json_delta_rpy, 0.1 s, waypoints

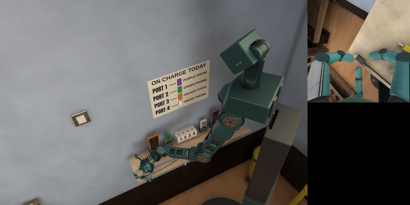R 519 228 6, 22 35 -91, -47 -78 -42, 40, tips 0 -23 136, 31 18 135, -22 13 136. Base. Camera -116 713 1285, 51 -57 -65, -81 -58 -12

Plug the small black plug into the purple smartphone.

{"arm": {"position": {"x": 0.3, "y": -0.8, "z": -1.4}, "rotation": {"roll": 0.4, "pitch": 0.1, "yaw": 0.4}, "grip": 0.29, "thumb": {"thumb_x": 0.0, "thumb_y": 0.2, "thumb_z": 0.1}, "index": {"index_x": 2.7, "index_y": 1.8, "index_z": 4.9}, "middle": {"middle_x": 0.6, "middle_y": -0.5, "middle_z": 0.0}}}
